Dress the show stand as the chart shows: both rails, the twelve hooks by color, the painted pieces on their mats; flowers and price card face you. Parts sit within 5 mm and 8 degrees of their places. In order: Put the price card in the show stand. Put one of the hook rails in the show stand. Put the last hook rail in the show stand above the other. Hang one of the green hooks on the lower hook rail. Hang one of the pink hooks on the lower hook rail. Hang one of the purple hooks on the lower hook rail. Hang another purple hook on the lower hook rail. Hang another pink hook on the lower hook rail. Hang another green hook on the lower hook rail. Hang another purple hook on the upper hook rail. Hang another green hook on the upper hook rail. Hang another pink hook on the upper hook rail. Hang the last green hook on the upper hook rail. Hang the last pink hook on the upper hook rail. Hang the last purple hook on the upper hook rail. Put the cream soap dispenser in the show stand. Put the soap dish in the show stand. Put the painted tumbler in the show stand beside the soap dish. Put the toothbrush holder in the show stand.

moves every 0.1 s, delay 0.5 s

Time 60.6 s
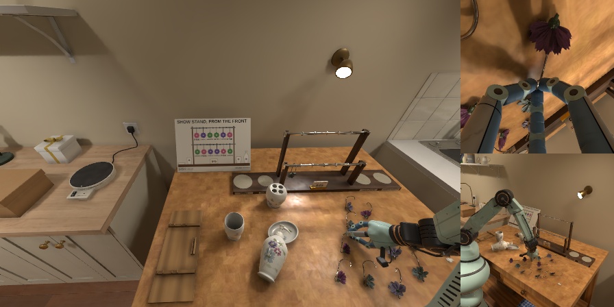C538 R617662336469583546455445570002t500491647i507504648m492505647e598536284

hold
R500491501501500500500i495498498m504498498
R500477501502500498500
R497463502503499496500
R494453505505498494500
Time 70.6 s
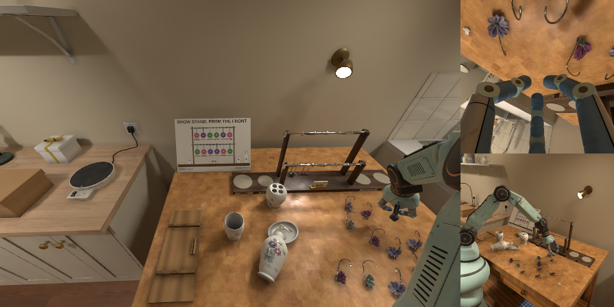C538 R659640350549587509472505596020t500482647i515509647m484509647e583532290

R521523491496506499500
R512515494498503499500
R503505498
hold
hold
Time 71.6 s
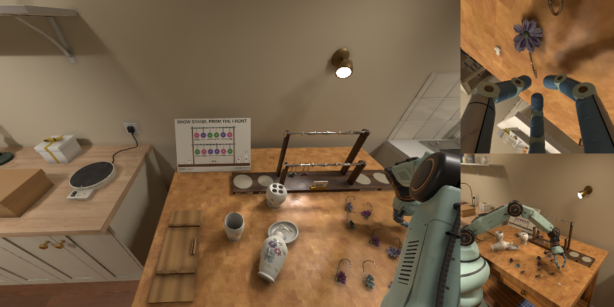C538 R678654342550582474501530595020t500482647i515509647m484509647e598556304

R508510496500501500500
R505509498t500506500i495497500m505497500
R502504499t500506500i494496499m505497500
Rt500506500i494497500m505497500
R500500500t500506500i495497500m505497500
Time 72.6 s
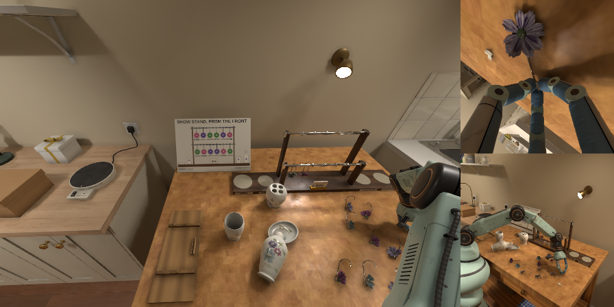C538 R685662340549583473504529596002t500492647i508505647m491505647e603563304

Rt500503498
hold
R500498500
R499485500501500500500
R498471500502499499500
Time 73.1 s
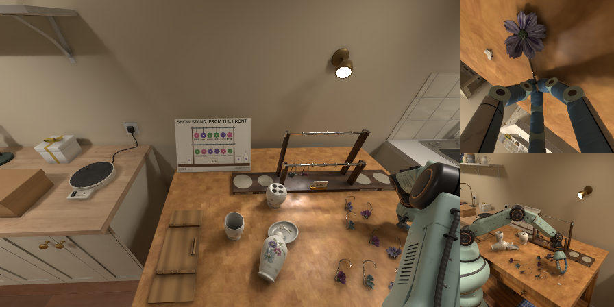C538 R685662340549583473504529596000t500493647i506503647m492504647e603563304

R492460502506495498500
R485457504509492499500
R479461505511489499500
R478470505512487499500
R477475505513487500500
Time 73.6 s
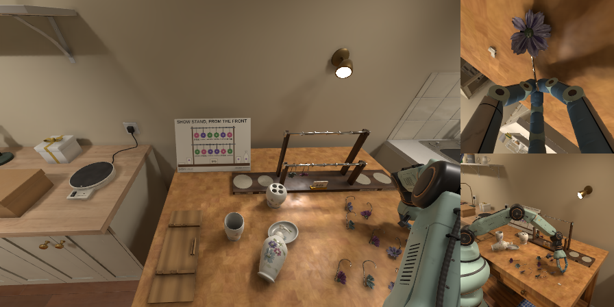C538 R685658340549583474504528596000t500493646i506503647m492504646e603562304

R477479505513487500500
R476482505513487499500
R475483506513488499500
R473483507513488499500
R472484506513488499500
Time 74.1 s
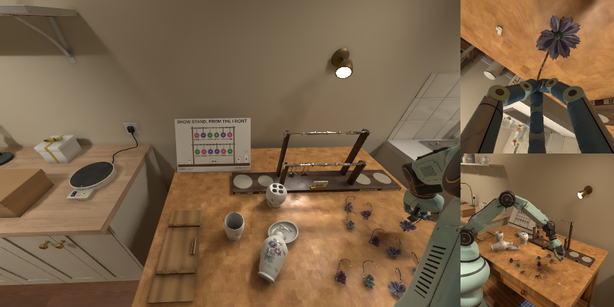C538 R675638343554584500486509599000t500493646i506504647m492504646e592540293

R470485507514487499500i496497498m505499498
R469486508514487499500
R468488509513488499500
R467488509513488499500
R466488510514488499500
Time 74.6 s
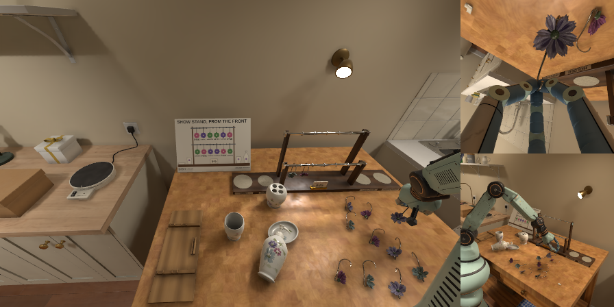C538 R661628347552579533463487592000t500493646i506504647m492504646e582525281

R467489510514488499500
R468489511514488499500
R468488512515488499500
R469488512515489500500
R470489513515489500500
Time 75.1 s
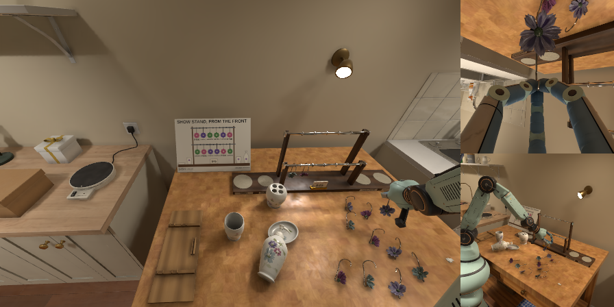C538 R644619353543565563442466575000t500493646i506504647m492504646e573518272

R472490513515489500500
R473491514515489500500
R475492515516490500500
R476492516516490500500
R478492517516490500500
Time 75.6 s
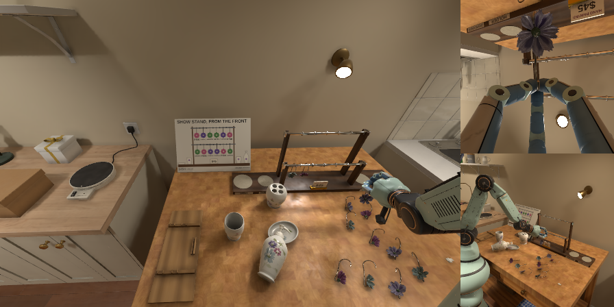C538 R626612360529544585428451549000t500493646i506503647m492505646e570516269

R479492520516490500500
R480492525516490499500
R482492529516491498500t500503499i495497497
R487493531512492498500
R493495528508494498500
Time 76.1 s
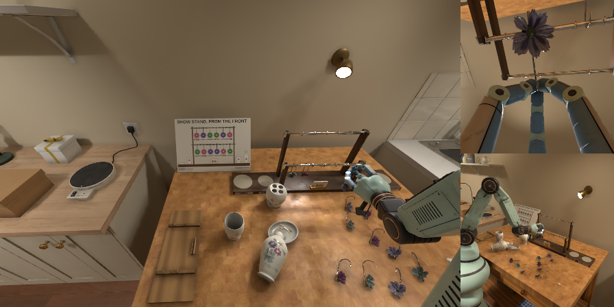C538 R611607368511517598421441519000t500493646i506503647m492505646e574520276

R497498517505497499500
hold
hold
hold
hold
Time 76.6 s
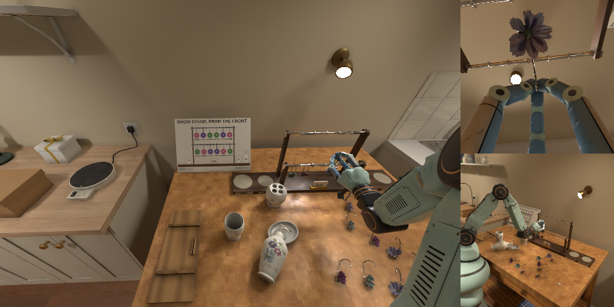C538 R602602383494491599419442490000t500493647i506503647m492505647e579530289

R500497515503497502500
R500495531505494504500i495498497m504497498
R499498540505494504500
R498501540504496503500
R498508536503498502500
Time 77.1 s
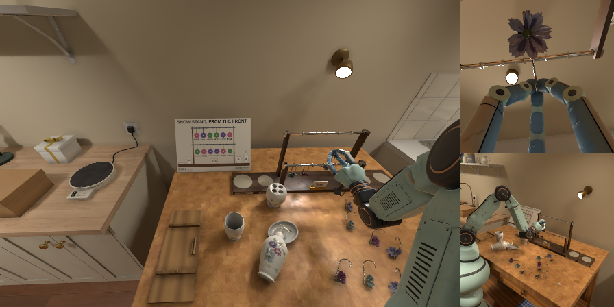C538 R601601386493488599419443487000t500493647i506503647m492505647e580532293

R499515528501499501500
R499522518
R499525509
R500526500
R501525493
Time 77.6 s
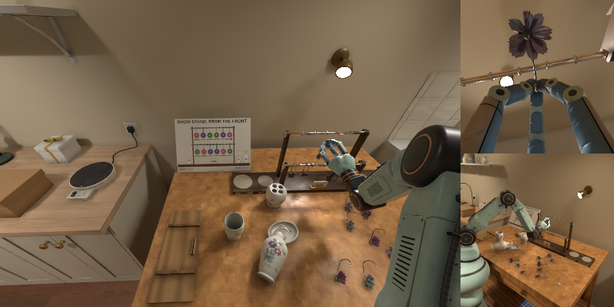C538 R600600403485480597424440476000t500493647i506503647m491504647e582540301

R501523489
R500521488
R500516484
R501511481
R501510481
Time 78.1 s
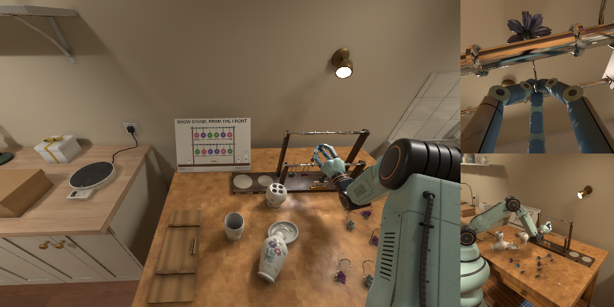C538 R600613410485480597424440475000t500493647i506503647m491504647e584552309

R500508483
R500510487i496498498m505497497
R500511492i497499499m504498498
R501507497t500501500i499500500m501499500
R501503499t500499500i501500500m499501500
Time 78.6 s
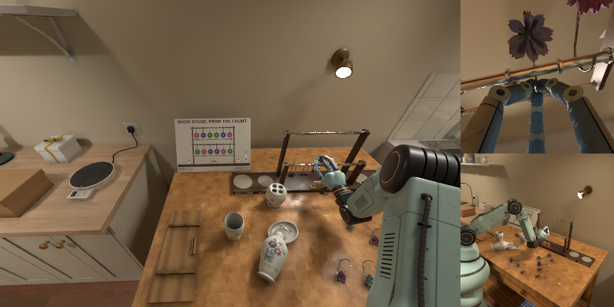C538 R601622401485480597424440476000t500493647i506503647m491504647e588556311

R500501500t500497500i502501499m497502500
Rt500495499i504502499m495503499
Rt500493500i506504500m495503500
Rt500495500i505503500m498501500
hold
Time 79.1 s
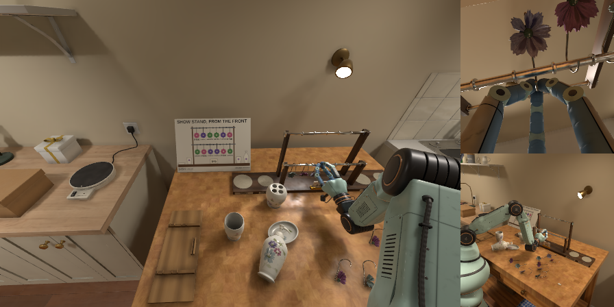C538 R601626396485480597424440476001t500493647i507504647m491505647e590559311

Rm501500500
R500500498t500495500i503502500m498502500
R501500486499501501500t500495500
R502500472498502501500t500497500
R504500467493505500500
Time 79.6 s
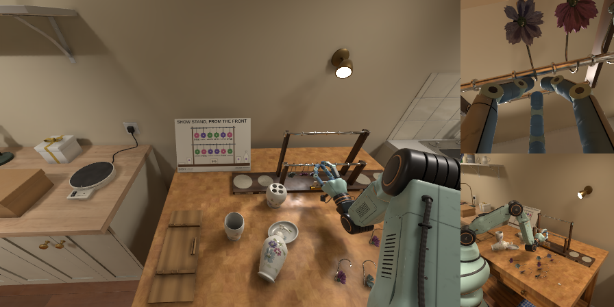C538 R601626396485480597424440476013t500486647i512507647m487507647e590559311

R507501469489509499500
R508500476487511497500
R508501484486511495500
R509502488486510494500
R509502491486510494500
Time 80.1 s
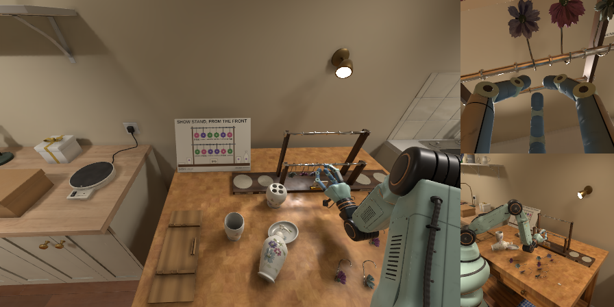C538 R601627388488482598424438479020t500481647i515509646m485509647e591556309

R509501493486510494500
R509501493485510493500
R511502493484510493500
R512502494485510495500
R513503495485510496500
